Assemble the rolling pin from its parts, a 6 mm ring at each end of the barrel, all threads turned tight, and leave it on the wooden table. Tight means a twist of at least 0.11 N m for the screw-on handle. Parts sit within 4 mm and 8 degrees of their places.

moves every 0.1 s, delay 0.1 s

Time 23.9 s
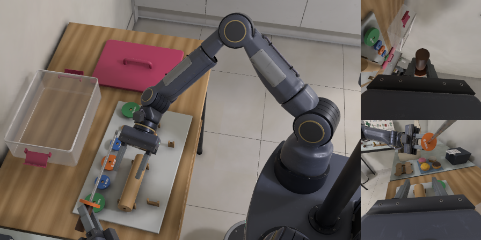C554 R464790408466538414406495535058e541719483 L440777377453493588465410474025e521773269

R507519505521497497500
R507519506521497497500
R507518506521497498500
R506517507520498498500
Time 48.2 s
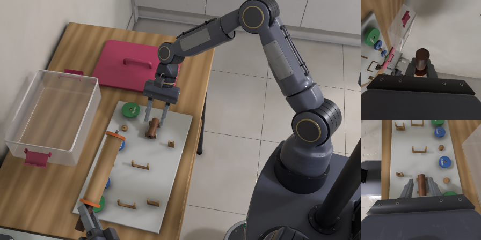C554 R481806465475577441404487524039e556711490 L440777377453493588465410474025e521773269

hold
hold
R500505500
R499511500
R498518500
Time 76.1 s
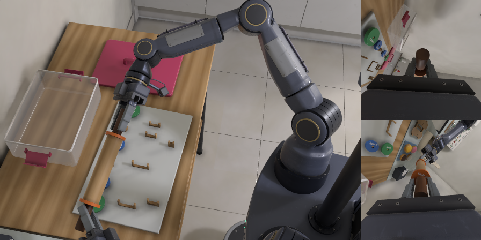C554 R459756424467537413562439451034e553716492 L440777377453493588465410474025e521773269

R502499500520478553500
R501499500519478552500
R501499500519478551500
R501500500519478552500
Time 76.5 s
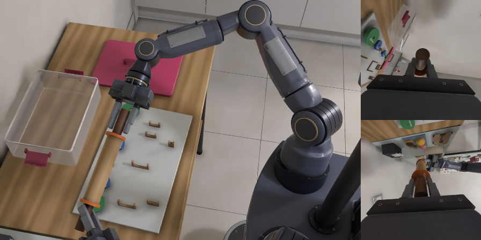C554 R459756424468537413594522474034e553725498 L440777377453493588465410474025e521773269

R501499500519478552500
R502499501519478553500
R502499501519478552500
R502500500519479552500
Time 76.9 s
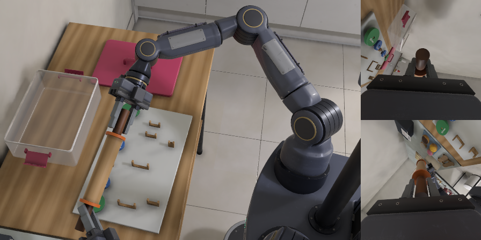C554 R460756424468537413563577509034e553732501 L440777377453493588465410474025e521773269

R501499500518480548500
R501499500512487532500
hold
hold
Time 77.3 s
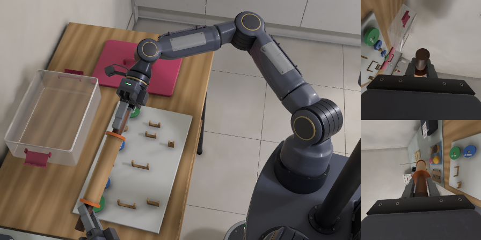C554 R459756424467537413509593536034e552740503 L440777377453493588465410474025e521773269

R501499500500500500486
hold
hold
R502499500
hold
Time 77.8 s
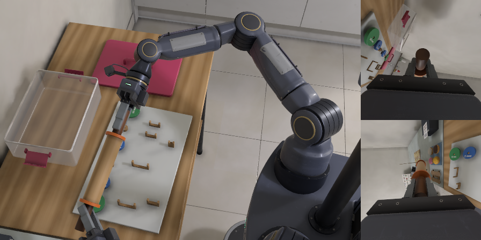C554 R459756424467537413509593536025e552740503 L440777377453493588465410474025e521773269

hold
R501499500498501496493
R501499500492508479504
R502499500485516461500
R502499500481521451500
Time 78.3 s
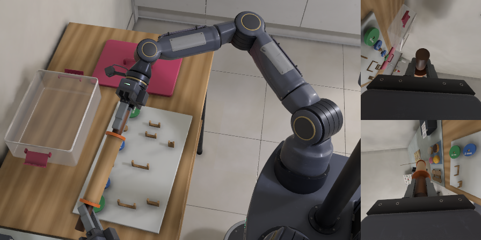C554 R459756424468537413521593532025e552739503 L440777377453493588465410474025e521773269

R502499500481521449500
R501499500480522448500
R501498500480522448500
R501498500481521449500
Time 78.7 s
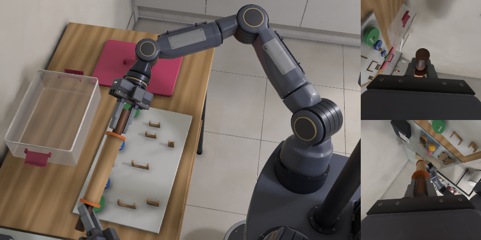C554 R459757424467537413582557494025e553729500 L440777377453493588465410474025e521773269

R501498500481521450500
R501499500480522450500
R501499500480523449500
R501499500480523448500
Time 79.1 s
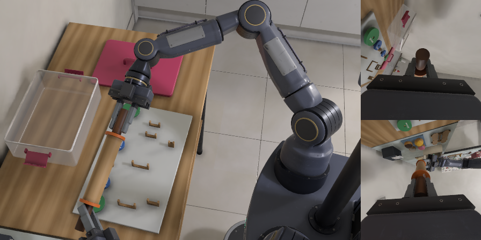C554 R460756424468537413591485460025e553721496 L440777377453493588465410474025e521773269

R501499500480522448500
R501499500480522449500
R501499500480523449500
R501499500481522450500
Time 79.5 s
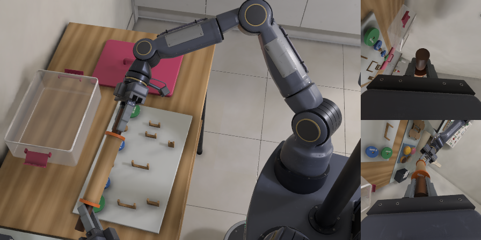C554 R460757424468537413530417454025e553713489 L440777377453493588465410474025e521773269

R500499501481522449500
R500499501481522449500
R501499500481523448500
R501499500481523449500
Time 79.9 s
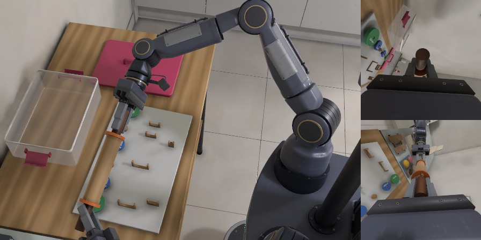C554 R459756424468537413463410476025e552710485 L440777377453493588465410474025e521773269

R501499500481522449500
R501499501480523448500
R501499500481522449500
R501499500481522449500
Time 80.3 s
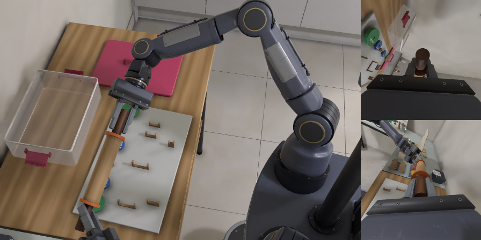C554 R459756424468537413410459516025e552706480 L440777377453493588465410474025e521773269

R501499500481522448500
R501500500481522449500
R501500500481522449500
R501499500481522448500
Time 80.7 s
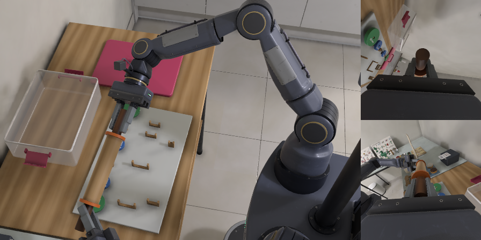C554 R459756424468537413417533545025e551703476 L440777377453493588465410474025e521773269

R501499500481522449500
R502499500481522448500
R502499500482521451500
R501499500488514468500
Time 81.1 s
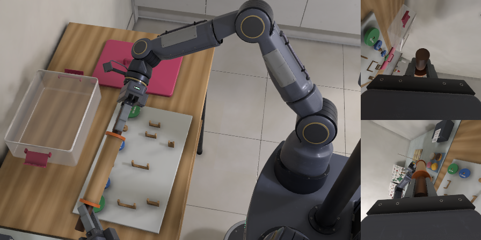C554 R459756424468537413488590543025e549700471 L440777377453493588465410474025e521773269

R501499500495506487500
hold
hold
R501499500500500501510
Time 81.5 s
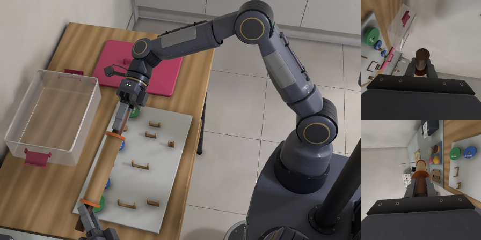C554 R459756423468537413509593536025e549700470 L440777377453493588465410474025e521773269

R501499500500500501509
hold
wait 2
R502500501
R502500501501499503500
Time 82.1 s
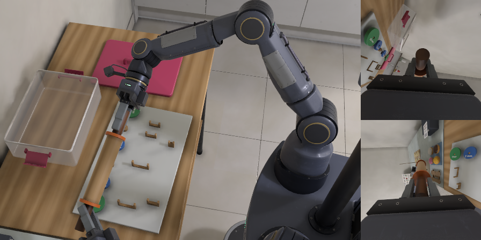C554 R459756423468537413509593536034e549700470 L440777377453493588465410474025e521773269

R501499501507491520500
R501499501514483539500
R501499501518479550500
R502499500519479551500
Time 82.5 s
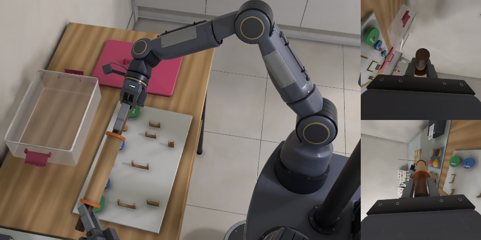C554 R459756424468537413480587544034e549701472 L440777377453493588465410474025e521773269

R502499500519479551500
R502499501519478552500
R501500501519478553500
R501500501519478551500
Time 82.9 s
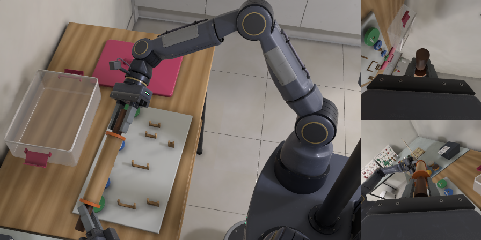C554 R459756423467537413418535546034e551703476 L440777377453493588465410474025e521773269

R501499500519478552500
R501498500519478552500
R502499501519478552500e502510515
R502499501520478552500
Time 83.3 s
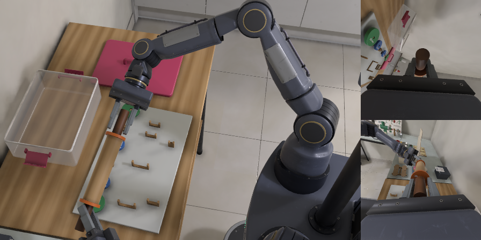C554 R459756423467537413410460517034e551705480 L440777377453493588465410474025e521773269

R501500501519478552500
R501499500519478552500
R501499500519478553500
R502499500519479551500
